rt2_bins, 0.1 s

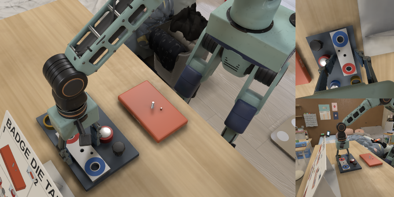R 649 -109 37, -1 2 -100, 99 -14 -1, 74. Camera 863 232 751, -51 -36 -78, -65 75 8

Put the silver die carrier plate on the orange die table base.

0 128 128 128 128 128 128 192
